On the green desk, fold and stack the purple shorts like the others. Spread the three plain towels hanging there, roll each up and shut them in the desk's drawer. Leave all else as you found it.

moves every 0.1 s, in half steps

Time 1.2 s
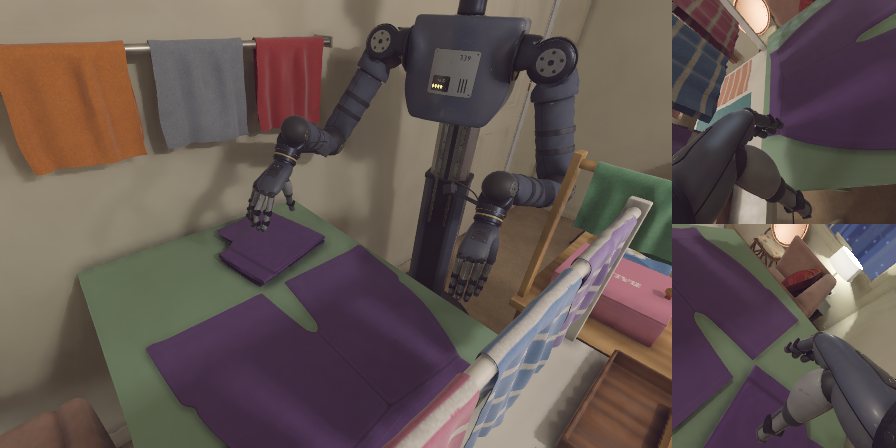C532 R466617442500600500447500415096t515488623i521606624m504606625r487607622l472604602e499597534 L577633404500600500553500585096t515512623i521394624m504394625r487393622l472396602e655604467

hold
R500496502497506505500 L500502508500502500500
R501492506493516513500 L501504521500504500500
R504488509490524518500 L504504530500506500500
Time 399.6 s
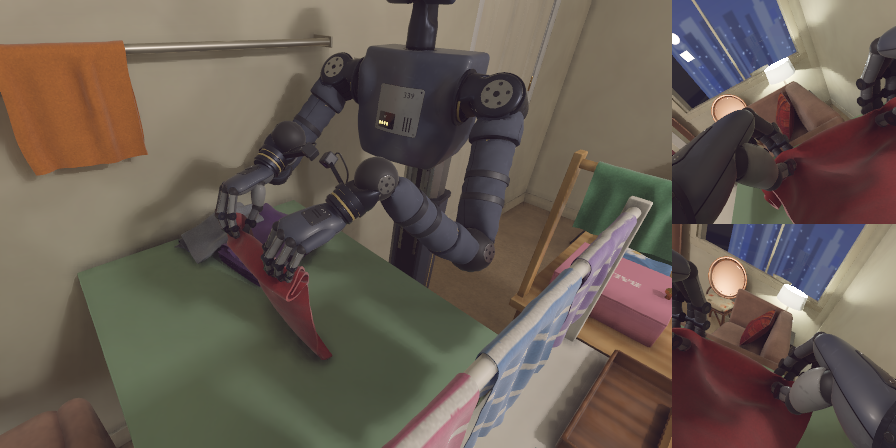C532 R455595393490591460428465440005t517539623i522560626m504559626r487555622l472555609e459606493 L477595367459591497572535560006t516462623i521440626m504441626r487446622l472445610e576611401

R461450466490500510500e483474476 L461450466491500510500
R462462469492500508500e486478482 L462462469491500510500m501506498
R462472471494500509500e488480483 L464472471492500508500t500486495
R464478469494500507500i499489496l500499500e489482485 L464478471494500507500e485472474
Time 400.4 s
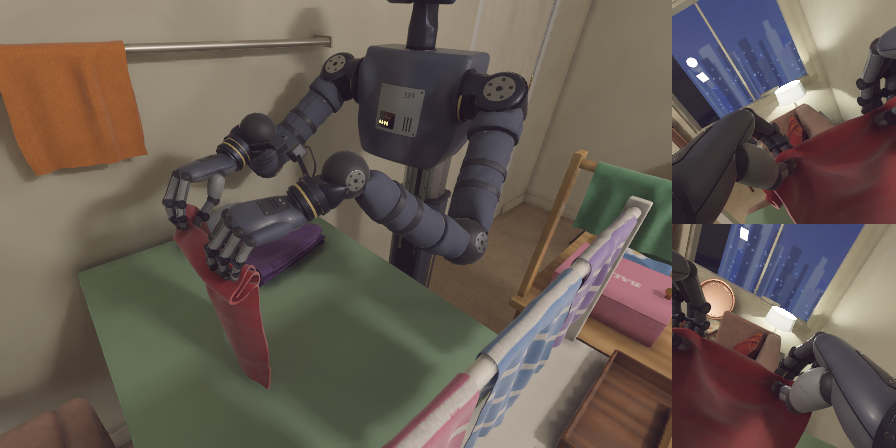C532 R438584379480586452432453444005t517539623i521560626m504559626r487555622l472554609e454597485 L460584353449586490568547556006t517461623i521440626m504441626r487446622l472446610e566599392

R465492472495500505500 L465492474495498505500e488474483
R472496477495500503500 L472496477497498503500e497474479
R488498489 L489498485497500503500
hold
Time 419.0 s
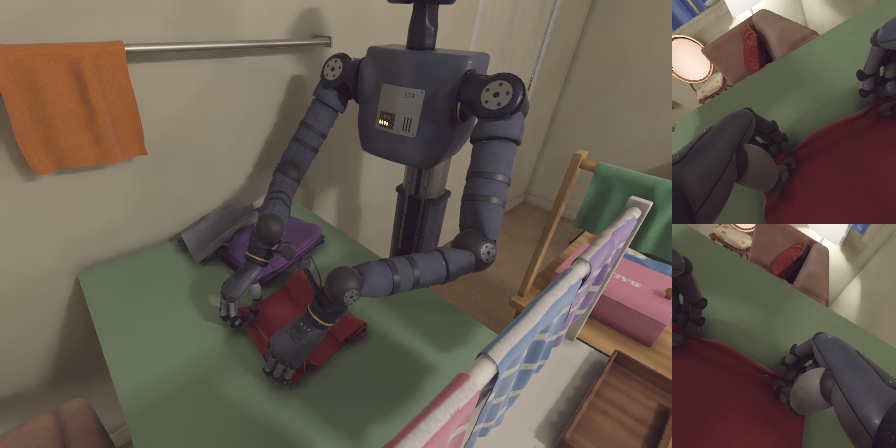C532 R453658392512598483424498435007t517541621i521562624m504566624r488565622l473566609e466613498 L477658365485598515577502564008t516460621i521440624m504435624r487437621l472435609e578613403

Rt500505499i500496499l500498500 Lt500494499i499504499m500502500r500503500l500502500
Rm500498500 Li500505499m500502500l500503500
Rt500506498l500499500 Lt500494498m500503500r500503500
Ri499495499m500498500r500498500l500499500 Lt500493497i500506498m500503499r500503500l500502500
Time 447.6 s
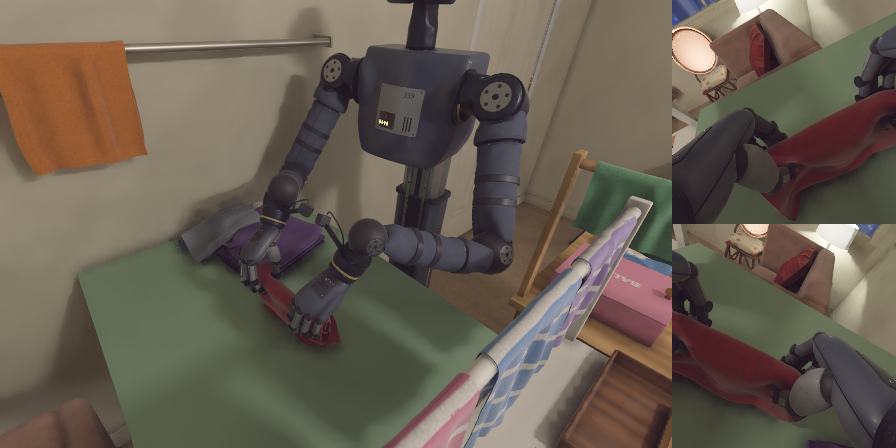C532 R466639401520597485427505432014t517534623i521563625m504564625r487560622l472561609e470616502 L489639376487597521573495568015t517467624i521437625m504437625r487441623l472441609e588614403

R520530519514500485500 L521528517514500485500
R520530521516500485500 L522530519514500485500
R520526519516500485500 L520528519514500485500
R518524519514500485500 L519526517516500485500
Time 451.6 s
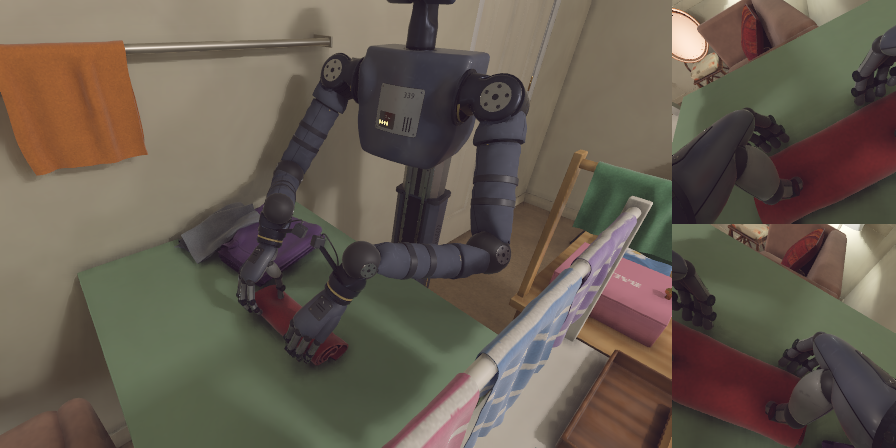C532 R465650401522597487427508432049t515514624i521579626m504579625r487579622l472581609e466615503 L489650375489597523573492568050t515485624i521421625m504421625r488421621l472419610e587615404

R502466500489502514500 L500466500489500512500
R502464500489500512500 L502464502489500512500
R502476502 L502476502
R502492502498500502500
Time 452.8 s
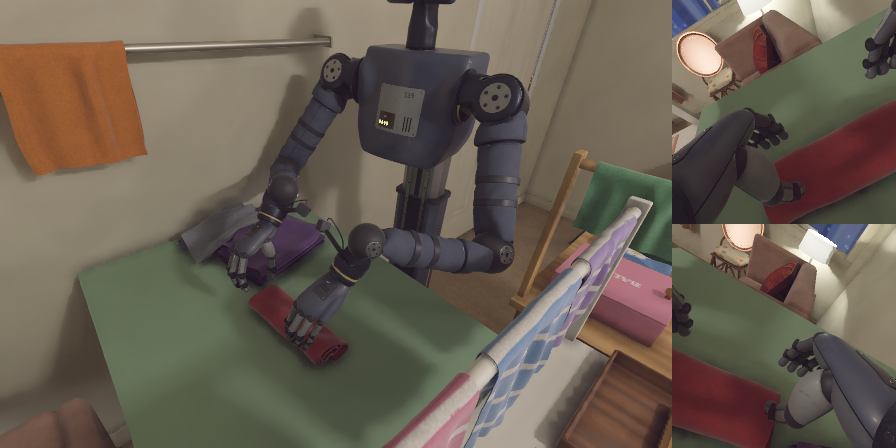C532 R458638405507597477425490435049t515514624i521579626m504579625r487579622l472581609e463614510 L489643378486598514572501569060t515491624i521416625m504416625r488415621l472412610e590616406

R471478520496506509500 L496498518495498495500
R471478520498508510500 L493500521495500495500t500505500i500495500m500495500r500496500l500496499
R468480522497508512500 L488500524497500495500
R466480523495508511500 L483502529497500495500t500506500i500495500m500495500r500495500l500496499
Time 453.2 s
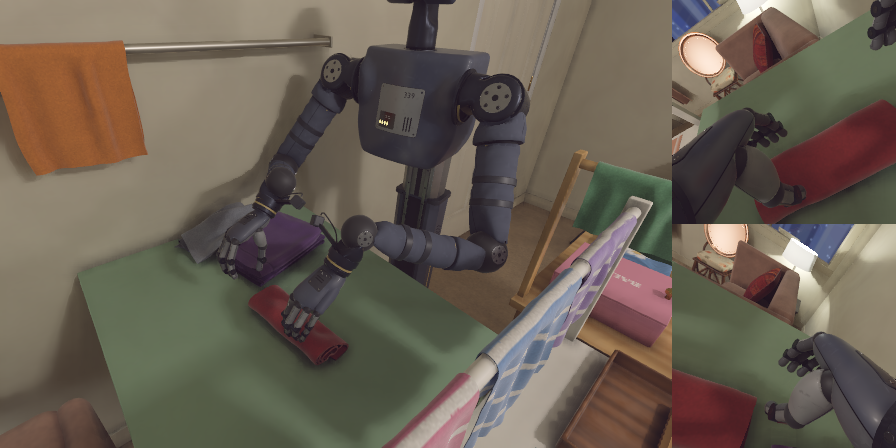C532 R450633410497597474422481440049t515514624i521579626m504579625r487579622l472581609e461613515 L487643383489599511572500570071t515496624i521410626m504410625r488410621l472408608e587617408

R464480523497510512500 L480504534497500495500t500504500m500497500
R468482522497510512500 L477504536495500497500t500505500i500495500m500495500r500494500l500496498
R471486520497510512500 L478504532495500497500t500504500
R478488515497510512500 L482504527497500495500t500505500i500495500m500495500r500495500l500495498
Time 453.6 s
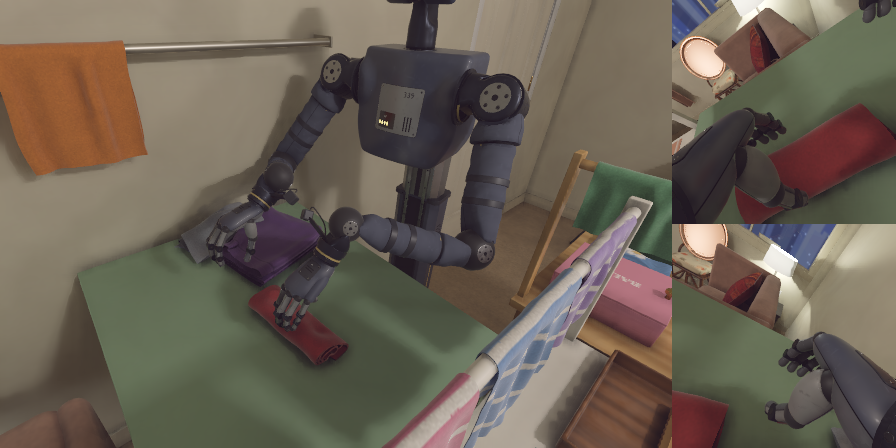C532 R443629415487595472420473446049t515514624i521579626m504579625r487579622l472581609e460613519 L483644390493599507572500570082t515502624i522405626m504405625r487404622l473407608e582618411

R485490511497510512500e497498505 L485506519497500495500m500496500
R492492508498508510500 L491512514t500503500r500497500l499495498e494498499
R495492505501506506500 L494520509i499499500m500498500r500498500l499497499e502498492
R500496502501504504500 L497528505l500498499e504500499
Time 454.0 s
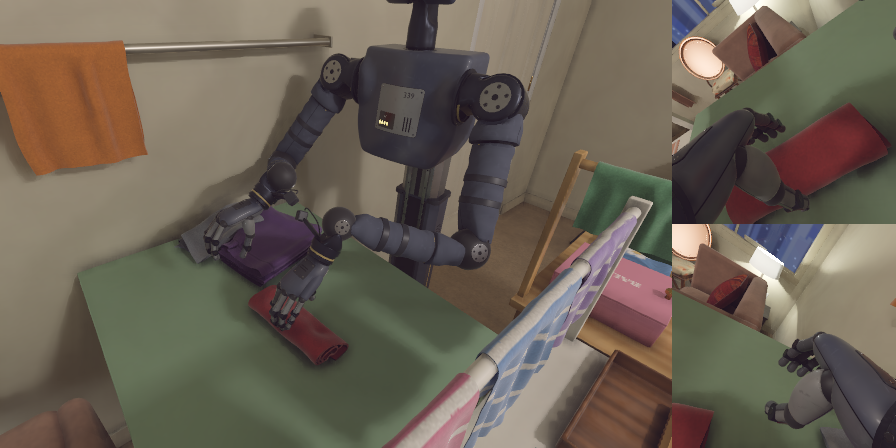C532 R441628416479594473419468451049t515514624i521579626m504579625r487579622l472581609e459613519 L480648393494600506572500570090t515506624i521401626m504401625r487400622l472401605e580618411

R500496502501504504500 L497536503t500501500i500498500m500498500r500498500
R500496502501504504500 L497542503i500499500
R500498502502504502500 L499542504r500499500
L500526502
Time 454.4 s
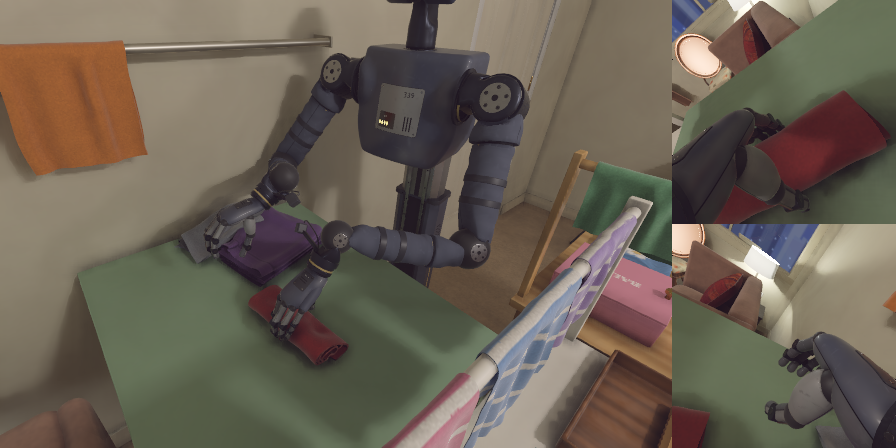C532 R441627417476594474418466453049t515514624i521579626m504579625r487579622l472581609e460613518 L480656394494600507572499569092t515506624i521400626m504400625r487399622l472400605e581619414

hold
hold
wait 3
R502498498 L500498502
hold
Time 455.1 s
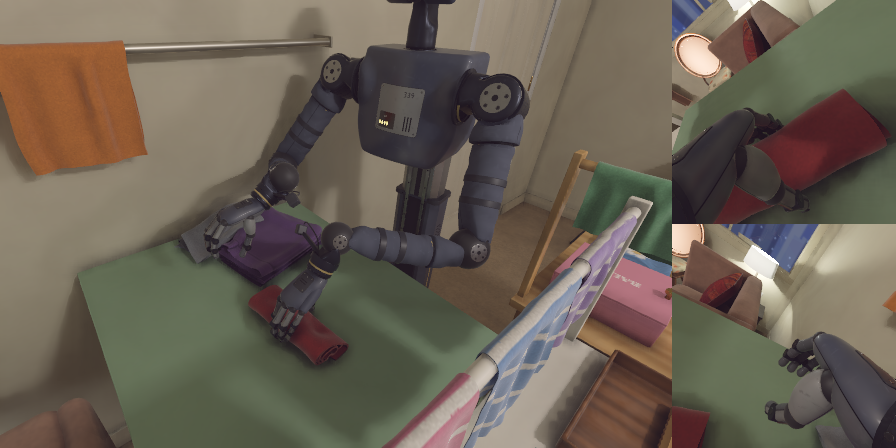C532 R441627416476594474418466453049t515514624i521579626m504579625r487579622l472581609e460613518 L480656394494600506572500570092t515506624i521400626m504400625r487399622l472400605e581619414

hold
L500500500
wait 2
Le497510522
Le492518545
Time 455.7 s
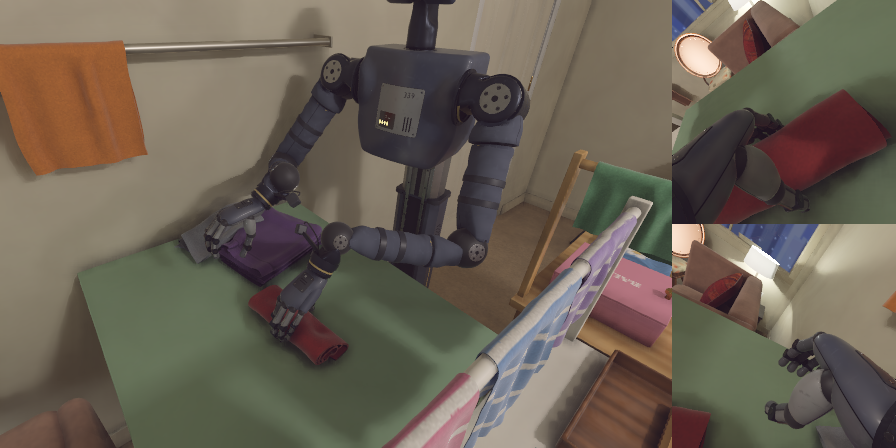C532 R441627416476594474418466453049t515514624i521579626m504579625r487579622l472581609e460613518 L480656394494600507572500570092t515506624i521400626m504400625r487399622l472400605e580620416

Le488520555
Le485516556
Le489510539
hold
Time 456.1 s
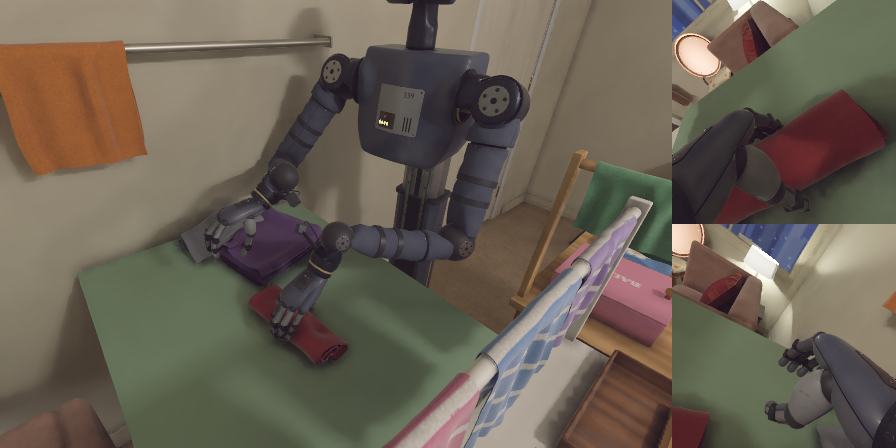C532 R441627417476594474418466453049t515514624i521579626m504579625r487579622l472581609e460613518 L480656394494600507572500569092t515506624i521400626m504399625r487399622l472400605e578623426

hold
Lt500498500i500501500m500502500r500502500l500501501
Lt500496501m500501500r500506500l500504502
L500498500t500499500r500502500l500501500e505498489
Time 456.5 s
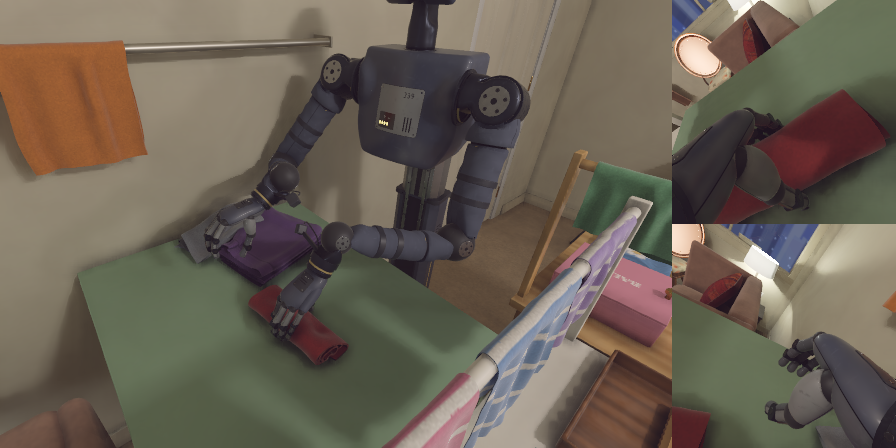C532 R441627416476594474418466453049t515514624i521579626m504579625r487579622l472581609e460613518 L480656394494600506572500569088t515504625i521401626m504401625r487403622l472402606e577623427

Lt500497500i500501500m500501500r500504500l500503501e505496487
Lt500492501i500504501m500503500l500502501
Lt501500500i501500500m500501500r500501500l499498499
Lt500496500i500503500m500502500r500503500l499499500
Lt500493500i500504500m500503500
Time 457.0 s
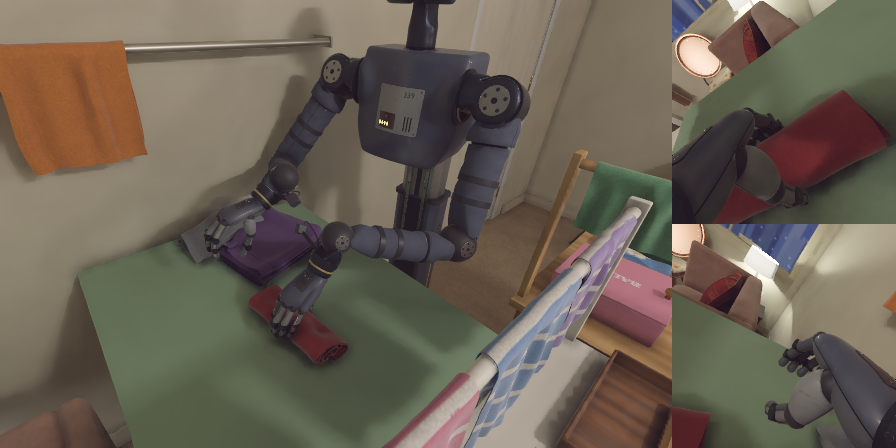C532 R441627416476594474418466453049t515514624i521579626m504579625r487579622l472581609e460613518 L480656394494600506572500570083t515500625i521403626m504402625r487405622l472406607e578623425

Lt500490501i500505501
Lt500488500i500507500m500505500r500503500l500502501
L500498500t500491500i500507500m500505500r500503500l500503501e505498487
Lt500493499r500503500e506496481
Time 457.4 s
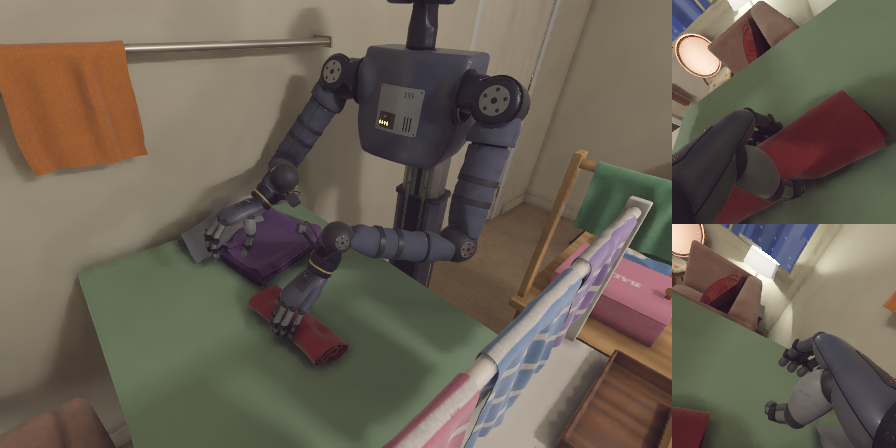C532 R441627416476594474418466453049t515514624i521579626m504579625r487579622l472581609e460613518 L480656394494600506572500569063t515488625i521411626m504408625r488409622l472408608e578623424

Lt500493499i500506500m500506500r500506500l500505501e506494483
L500498500t500497499m500506500r500507500l500506501
Lt500500499i500504499m500506500r500508500l500508500
Lt500501500i500503499m500505500r500508500l500507500
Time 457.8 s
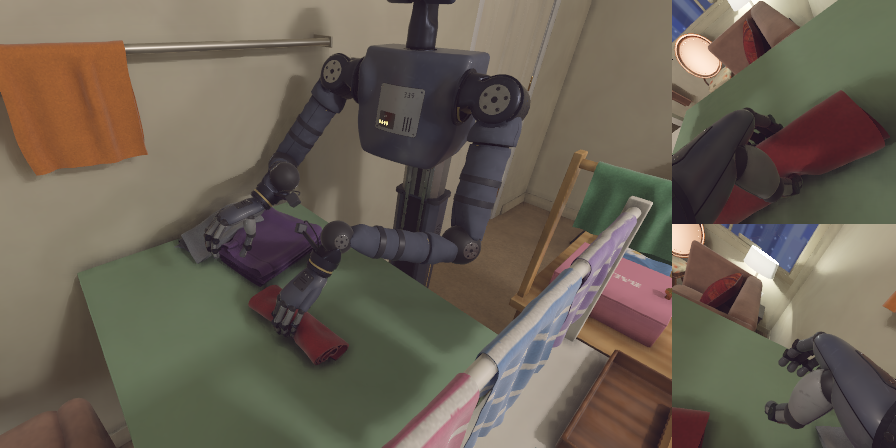C532 R441627416476594474418466453049t515514624i521579626m504579625r487579622l472581609e460613518 L480656394494600506572500569052t515483624i521417626m504415625r488416622l472415609e579622422

hold
Lt500503500i500499500m500501500r500500501l500499501e505498489
L500498500t500507500i500496500m500497500r500494500l501496501
Lt500509500i500494500m500495500r500491500l500492500
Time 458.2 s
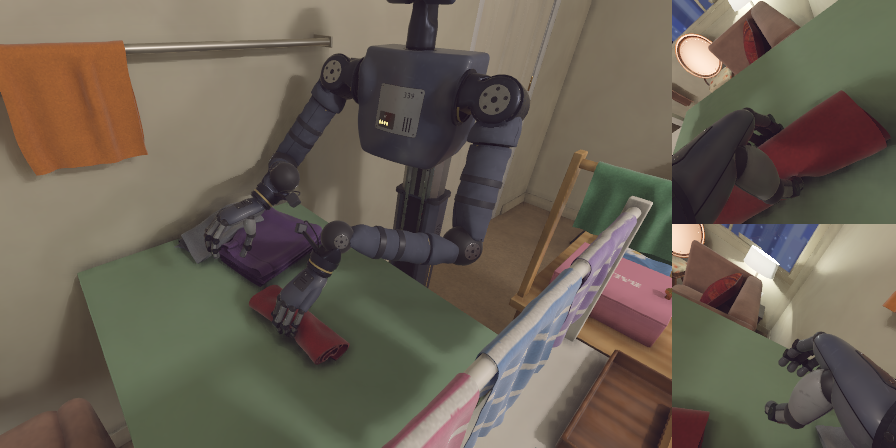C532 R441627416476594474418466453049t515514624i521579626m504579625r487579622l472581609e460613518 L480656393494600506572500570055t515487624i521417625m504417625r488419622l472416610e579621420

Ll500494499
hold
hold
hold
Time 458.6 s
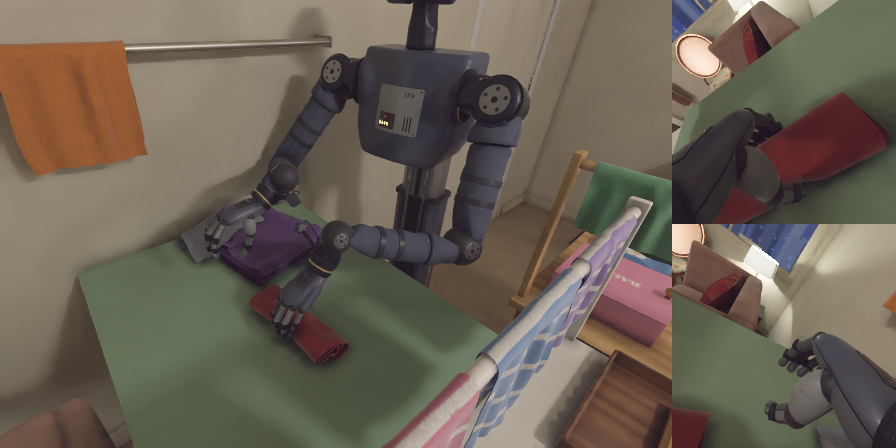C532 R441627416476594474418466453049t515514624i521579626m504579625r487579622l472581609e460613518 L480656394494600506572500570066t515493624i521413625m504413625r488412622l472411609e579621420

Lt500498500i500501500r500505500l500504500e504498493
Lt500492500i500504500m500502500r500507500l500506500
L502496498t500486499i500507500m500504499e506494483
L502496498t500484499i500508500m500505500l500503500e507492477
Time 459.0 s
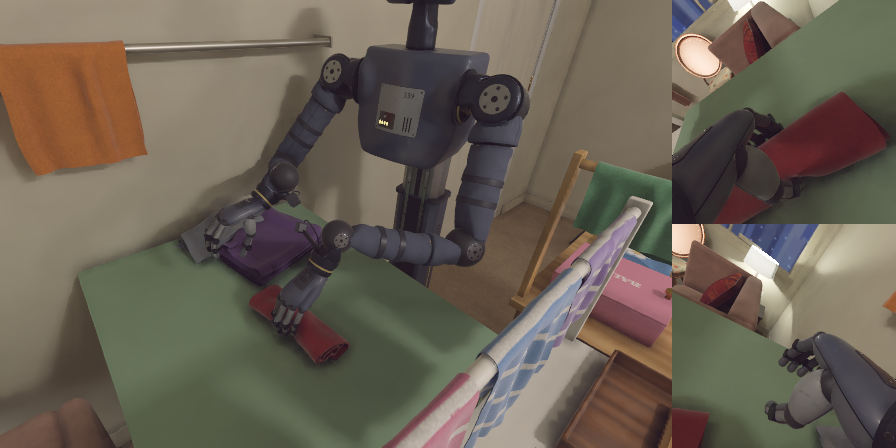C532 R441627416476594474418466453049t515514624i521579626m504579625r487579622l472581609e460613518 L480655393494600506572500569052t515483624i521418625m504416625r488418622l472416609e580621418

L503498495498500500500t500488499i500508500m500506500r500504500l500504500e506490475
L511500486497500495500i500506500m500506500r500506500l500506500e507488471
L522500474494500490500t500499500i500505500m500505500r500508500l500507500e508488473
L533500462492500488500m500504500r500507500l500506500e513494487
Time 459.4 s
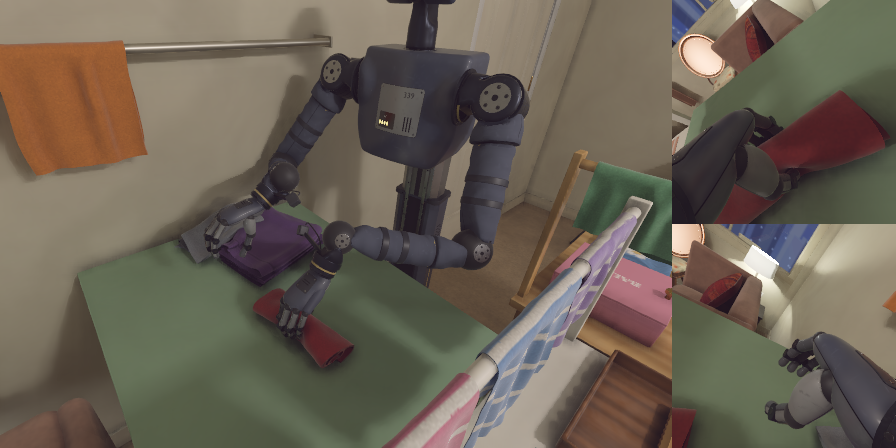C532 R441627416476594474418466453049t515514624i521579626m504579625r487579622l472581609e460613518 L484655389499600503572499569037t515476624i521425625m504422625r488425622l472424609e582618412

L544498451492500488500t500502500m500503500r500505500l500505500e519496488
L552500444494500488500r500503500
L555500441494500488500r500502500l500502500
L553500440492500488500t500501500
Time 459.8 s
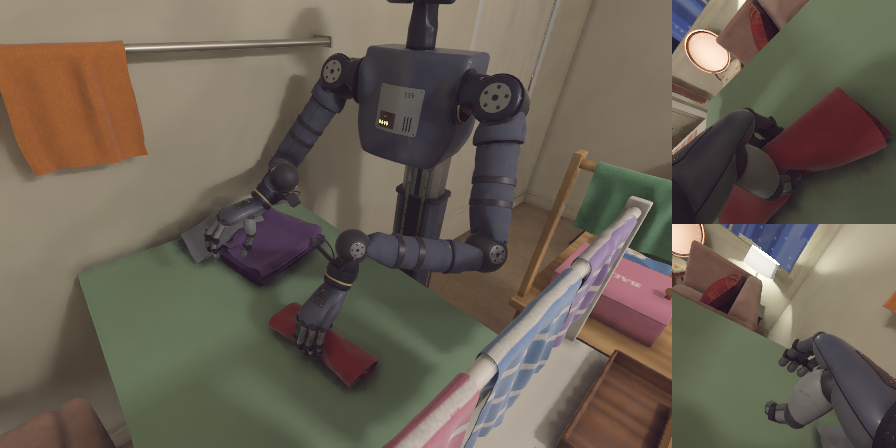C532 R441627416476594474418466453049t515514624i521579626m504579625r487579622l472581609e460613518 L495655376508600498572496570037t516478624i521426625m504425625r488430622l472428609e587617408

L550500444492500488500
L547500447494500488500
L545498447494500490500
L547498445494500492500t499501500
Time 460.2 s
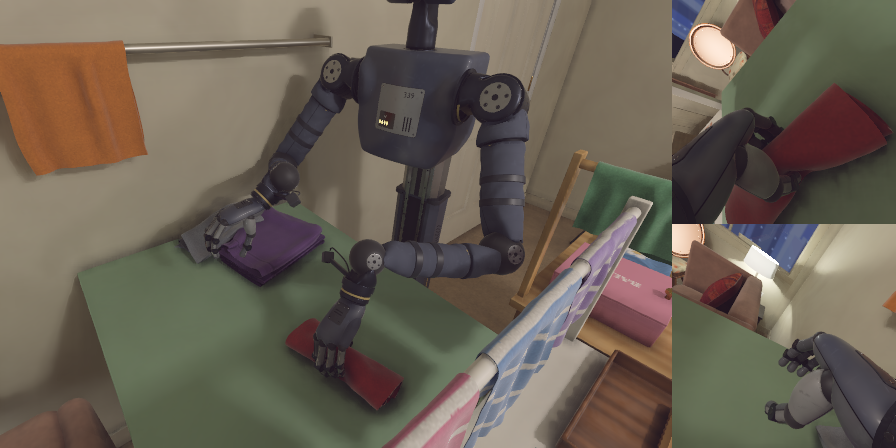C532 R441627416476594474418466453049t515514624i521579626m504579625r487579622l472581609e460613518 L506655364516598493571494570038t516479624i521426625m504425625r488430622l472428609e594614403

L550500444494500490500
L549500446496500491500
L545500449496500491500
L541500454494500490500
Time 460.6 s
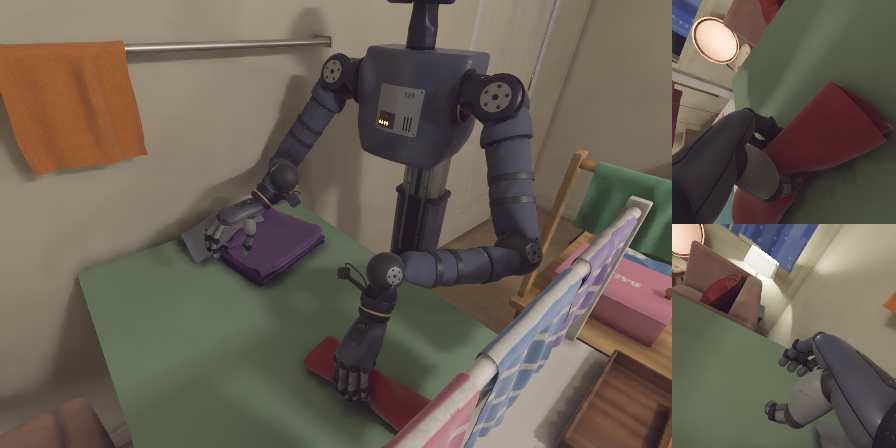C532 R441627416476594474418466453049t515514624i521579626m504579625r487579622l472581609e460613518 L517655352523597489571491570039t515479624i521426625m504425625r488430622l472428609e600610398

L533500462494500490500e517484481
L522500474494500490500
L514498485495502493500i500499500
L506498493497500495500t500504501i500496500m500497500r500495500l500495501
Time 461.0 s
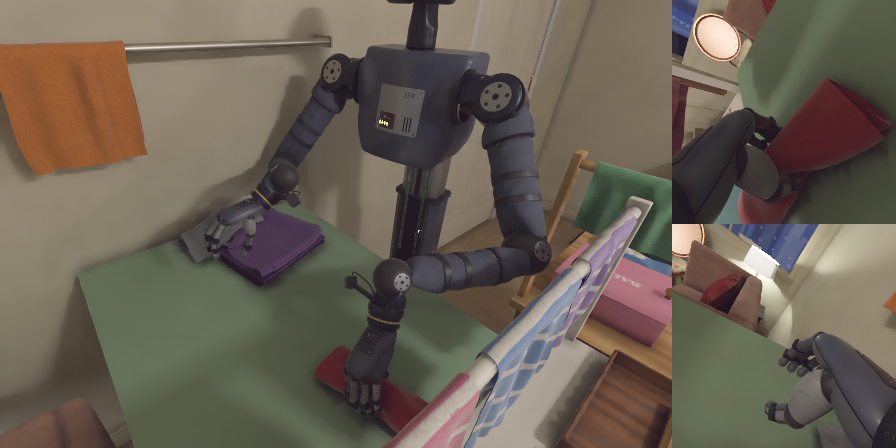C532 R441627416476594474418466453049t515514624i521579626m504579625r487579622l472581609e460613518 L522655347528595485571490570040t515480624i521425625m504425625r488430622l472428609e602608395

Lt500510501i500491500m500492500r500488500l500489501
Lt500512500i500490500m500490500r500485500l501488500
Lt500509500i500492500
Ll501496499
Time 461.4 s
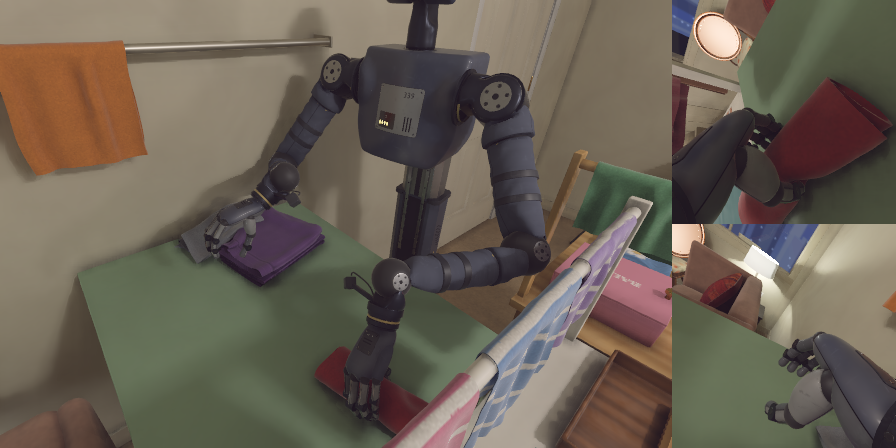C532 R441627416476594474418466453049t515514624i521579626m504579625r487579622l472581609e460613518 L522655347529595485570489571062t515492624i521415625m504415625r488415622l473415610e601608395

Li500499500l500497500
hold
Lt500503500i500496500m500496500r500496500l500497500
Ll500496499
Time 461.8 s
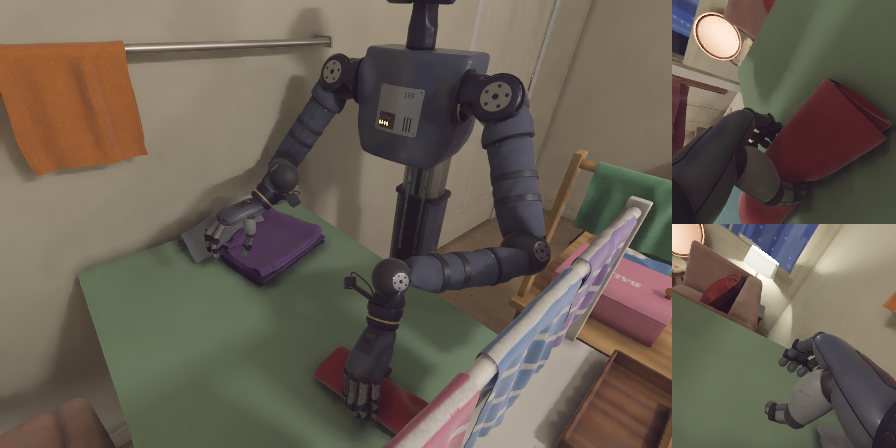C532 R441627416476594474418466453049t515514624i521579626m504579625r487579622l472581609e460613518 L521655347529595485570489571067t515494624i521412625m504412625r488412622l473411609e601608395

Li500497500
hold
Lt500505500i500496500m500496500r500496500l500496498
L500498500
hold
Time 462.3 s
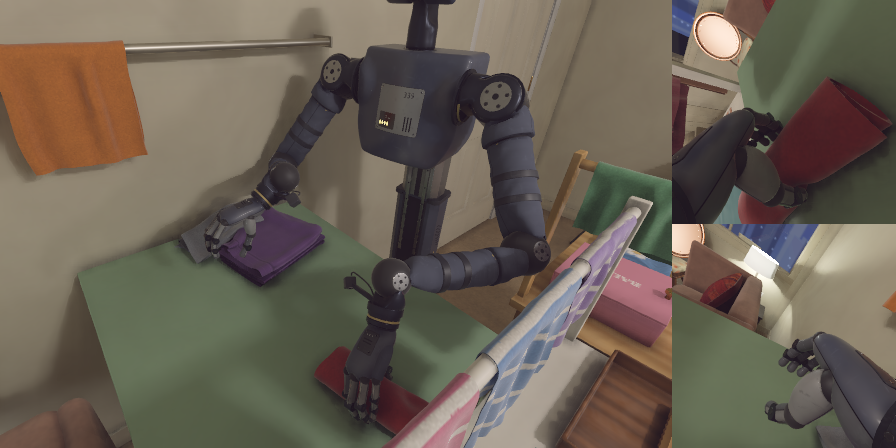C532 R441627416476594474418466453049t515514624i521579626m504579625r487579622l472581609e460613518 L521655347529595485570489570076t515499625i521407625m504408625r487407622l473408608e601608395

Lt500501500l499497499
Lt500504500i500496500m500496500r500496500l499494498
hold
L502498500
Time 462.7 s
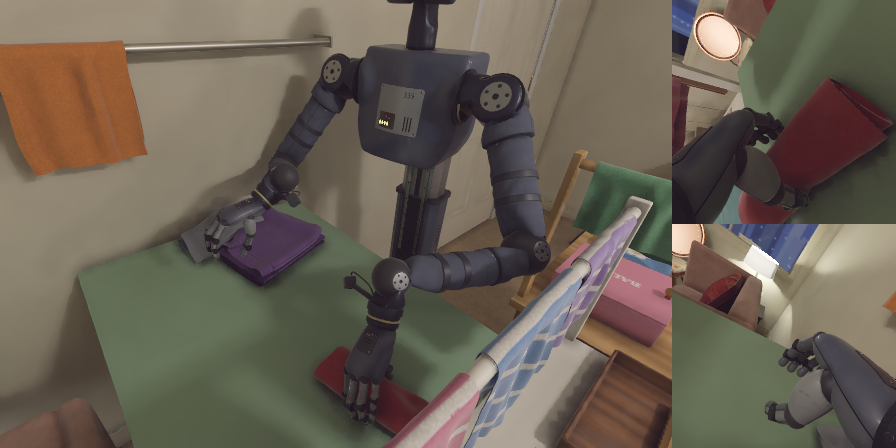C532 R441627416476594474418466453049t515514624i521579626m504579625r487579622l472581609e460613518 L521655347529595485570489570084t515503625i521403625m504404625r487404622l473404607e601608395

hold
L498494502500500502500
L493476505495500505500
L486454509492500506500
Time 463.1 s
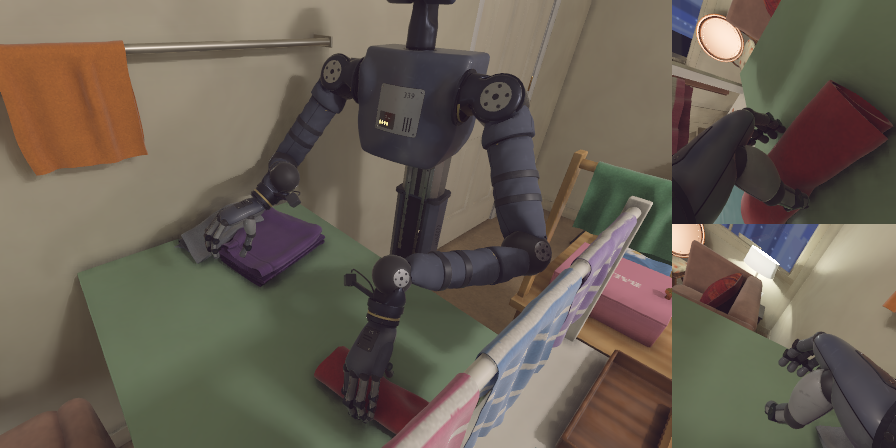C532 R441627416476594474418466453049t515514624i521579626m504579625r487579622l472581609e460613518 L521652347527595484570492571086t515504624i521403625m504403625r487403622l473404607e602608395

L476430513492500506500
L472426514494500507500
L484458509497500503500
L495488503
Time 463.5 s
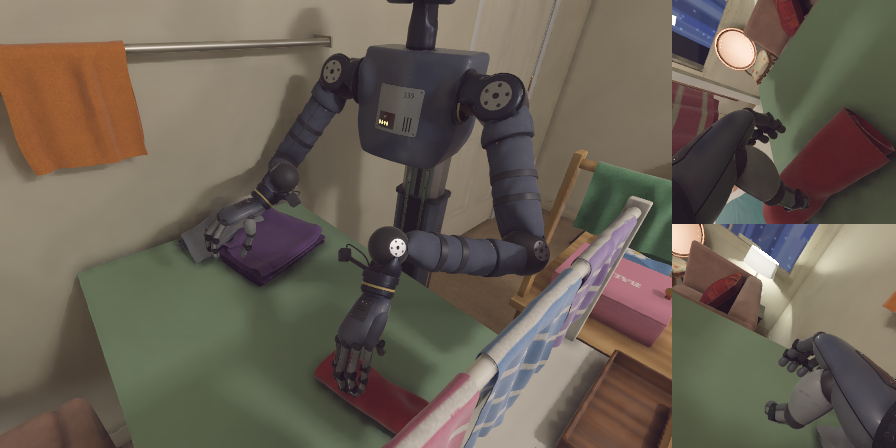C532 R441627417476594474418466453049t515514624i521579626m504579625r487579622l472581609e460613518 L516639349523595479570498571086t515504624i521403625m504403625r487403622l473404607e600607394

L500500500
hold
hold
R536500496t500499500i500501500m500501500r500501500l500501500 L496494507499502504500t500499500i500502500m500502500l499500500
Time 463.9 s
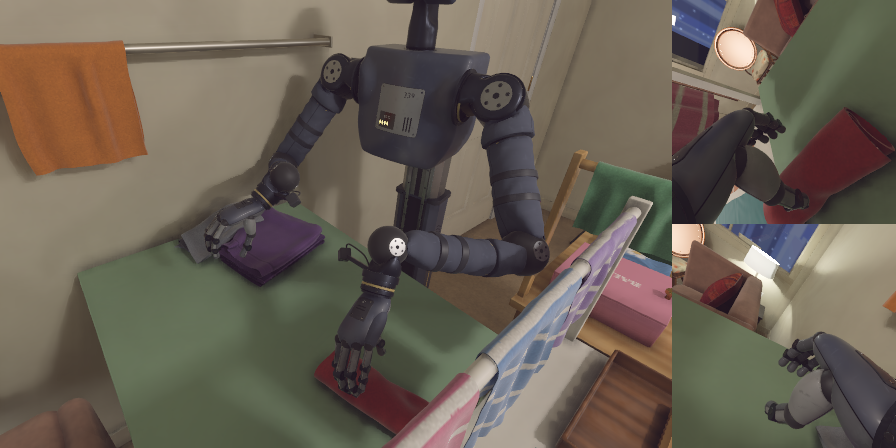C532 R441627416476594474418466453049t515514624i521579626m504579625r487579622l472581609e460613518 L516639349523595480571498571086t515504624i521403625m504403625r487403622l473404607e600607394

R574500490498502500500m500502500r500502500l500502500 L493486513498504508500t500497500r500503500l500501501
R589500488i500501500 L495484513498504510500t500492501i500504501m500503501
R589498488498502500500t500498500i500502500 L495486513500504510500t500496500i500504500m500504500r500504500l500502501
R585500489m500501500l500501500e540518470 L493486513500504508500t500499500i500501500m500501500r500503500
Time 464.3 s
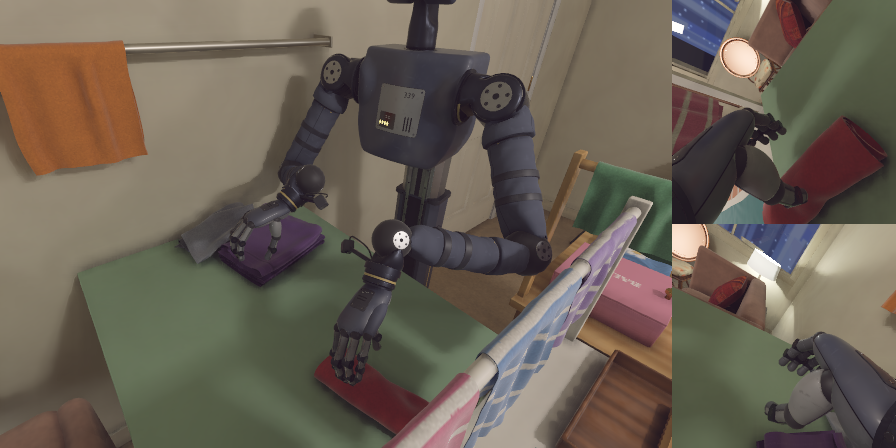C532 R459627414476593473418466455052t515513624i521580626m504581625r487581622l472583609e470618512 L514636352516596478573504569076t515498625i521407626m504407625r487406622l472405607e602607395

R582502490498500500500m500501500r500501500l500501500e540514470 L491486512498504508500t500496500i500502500m500502500r500504500l500503501
R582500490497502497500t500499500m500501500e546514469 L491486514498504508500t500500499i500499500m500501500
R587500489t500499500i500501500m500501500r500502500l500501500e550514468 L493484515500502508500t500497500i500502500m500502500r500504500l500503501
R587500489498502500500t500499500m500501500e552512469 L495484513500502508500t500499500m500503500r500502500
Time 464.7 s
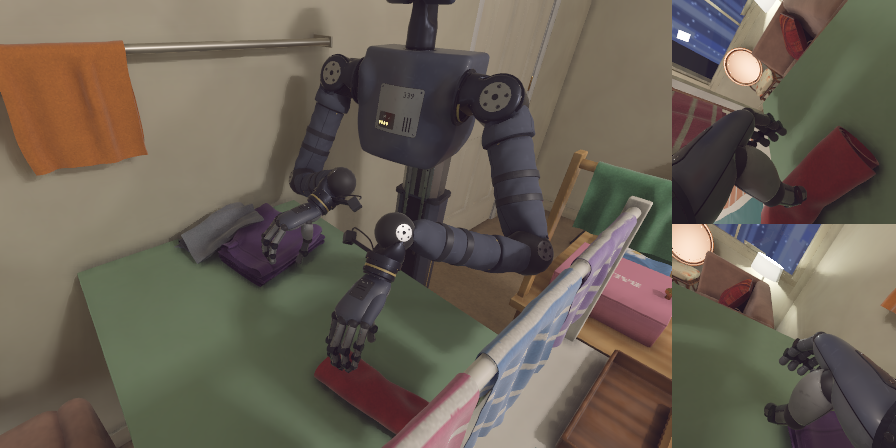C532 R477627412477593471417466457055t515512624i521582626m504582625r487582622l472584609e480621505 L512633355510597477574509567073t515496624i521408626m504408625r488410622l472409608e603608395

R585500489t500498500i500502500m500502500l500501500e552508469 L493486513500504510500t500496500i500503500m500505500r500503500l500503501
R585500489498500498500t500499500e552506469 L493486513498504510500i500503500m500505500
R585500489498502498500t500499500r500501500l500501500 L493486515498504508500t500496500i500503500m500505500r500504500l500503500
R585500489498502498500t500499500e552502469 L493486515500504508500t500497500i500503500
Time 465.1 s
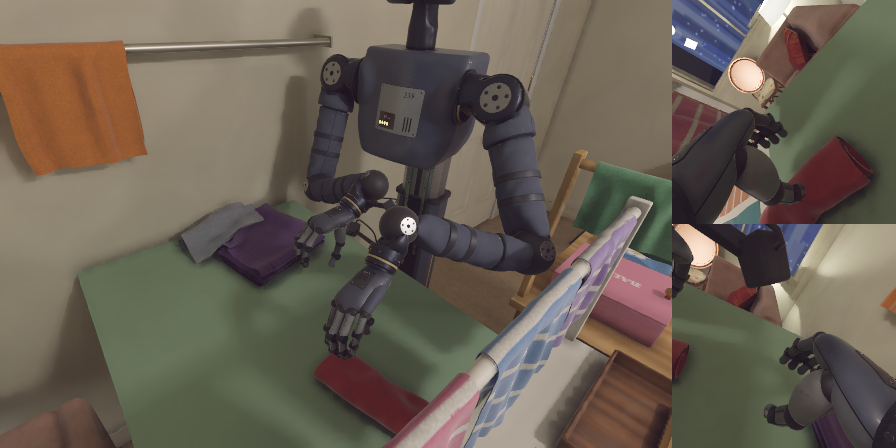C532 R496627409477593471416466458058t515511624i521583626m504583625r487583622l472586609e492623498 L510630358502597476575514564065t515492625i521412626m504414625r488414622l472412609e605608396

R578500489e529492464 L493486513500504508500i500503500
R546500494498500500500e506492473 L496492507i500503500
L498498502t500498500i500500499m500501500
R500500500 Lt500492500i500502500m500502500
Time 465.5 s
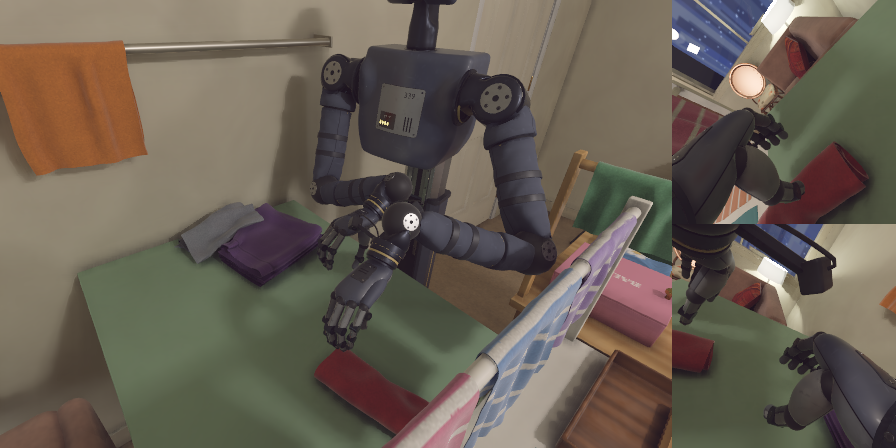C532 R507627407477592469415466459058t515510624i521583626m504584625r487584622l472586609e495622493 L510628360498597476576517563060t515490625i521415625m504416625r488416622l472414609e605609397

Lt500501500m501500500
Lt500502500m500499500
Lm500499500 B500500494
B501500485
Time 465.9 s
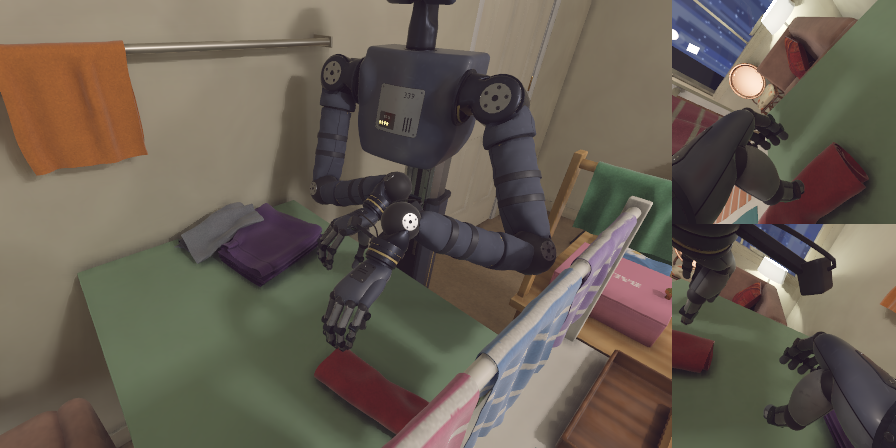C532 R507627408477592470415466459058t515510624i521583626m504584625r487584622l472586609e496622493 L509628360498597476576517563058t515490625i521416626m504416625r488416622l472413609e605609397

B502500473
R496500501 L496500501 B503500463
R496500501 B504500453
R498500502 L498500502 B505500445
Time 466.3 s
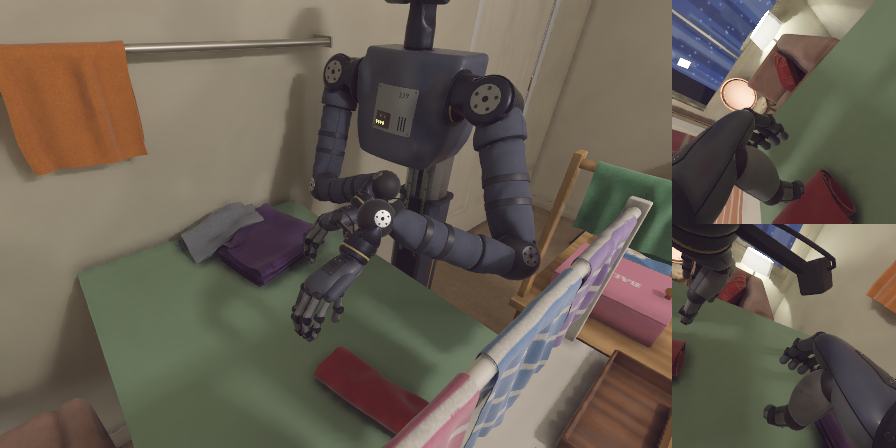C532 R496627413474593472411466469058t515510624i521583626m504584625r487584622l472586609e494622500 L493628366496597476582517554059t515490625i521416626m504416625r488416622l472414609e592609392

B505500438
B506500432
R500500502 B506500428
L498500502 B506500425
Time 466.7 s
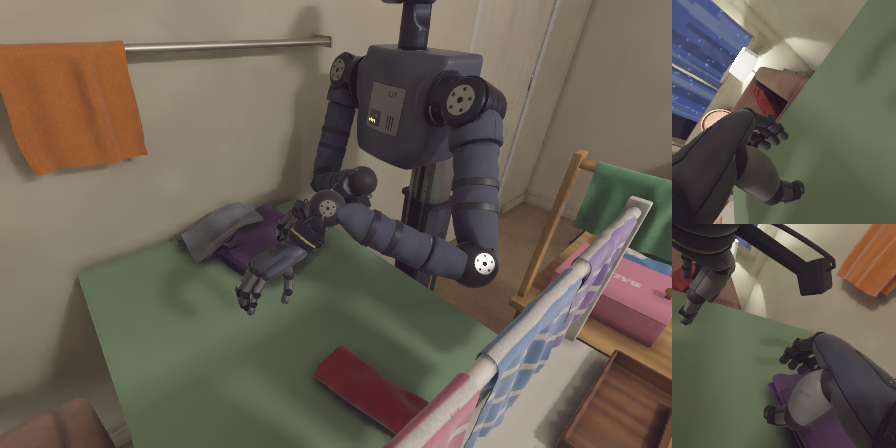C532 R478627427469593478407466488058t515510624i521583626m504584625r487584622l472586609e494622512 L465628381491597478592517536059t515490625i521416626m504416625r488416622l472413609e568609386

R500500502 B506500423
L500498502 B507500422
B507500424
B506500427
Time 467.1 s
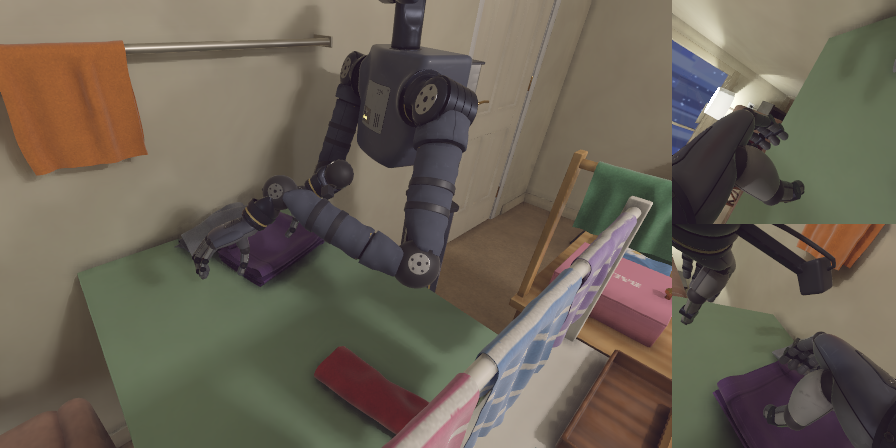C532 R462627446465593486407466510058t515510624i521583626m504584625r487584622l472586609e497622525 L438628405486597480598517513059t515490625i521416626m504416625r488416622l472413609e539609385

B505500432
B505500438
B505500446
L502500498 B504500454
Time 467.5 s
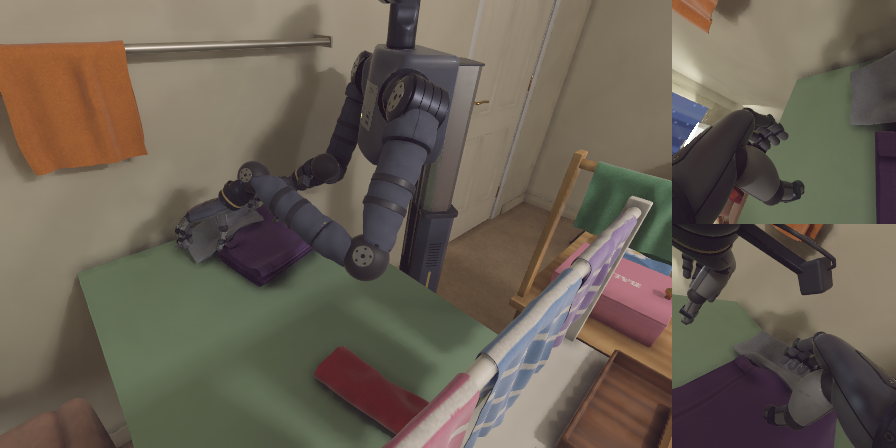C532 R452627465463593493410466528058t515510624i521583626m504584625r487584622l472586609e502622535 L421628429482597483598517494059t515490625i521416626m504416625r488416622l472413609e516609390

R500500498 B503500464
B502500474
B502500485
R500498498 L503500497
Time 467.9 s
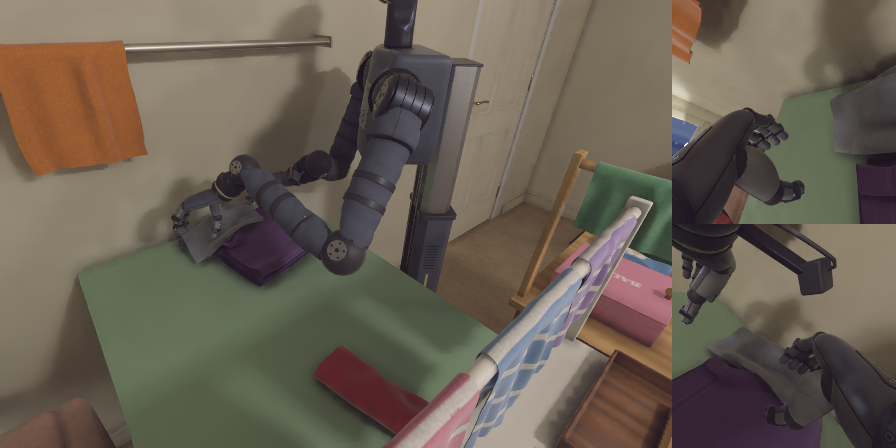C532 R449627474462593496413466536058t515510624i521583626m504584625r487584622l472586609e505622540 L415628440481597485598517486059t515490625i521416626m504416625r488416622l472413609e507609394

L501500496
R500500498
hold
hold
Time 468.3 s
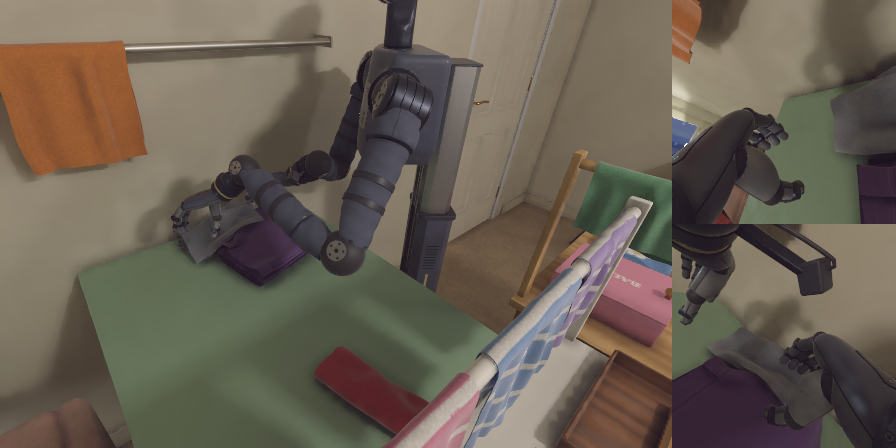C532 R449627473462593496413466536058t515510624i521583626m504584625r487584622l472586609e505622539 L415628440481597485598517486059t515490625i521416626m504416625r488416622l472413609e507609393

hold
L502502500506510501500
L506504499514520503500
L509506498516524504500
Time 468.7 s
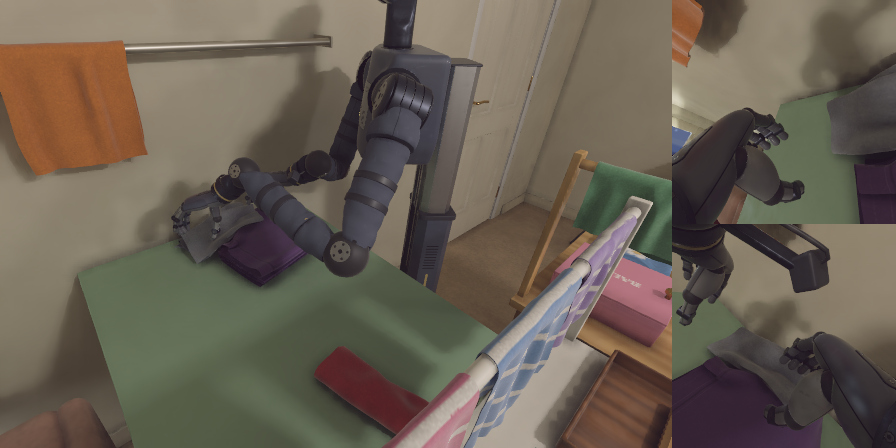C532 R449627473462593496413466535058t515510624i521583626m504584625r487584622l472586609e505622539 L416628440479597491596519479059t515490625i521416626m504416625r488416622l472413609e509608390

L506504499516524504500
L504506501518524504500
L504506501518524504500
L506504499516524504500
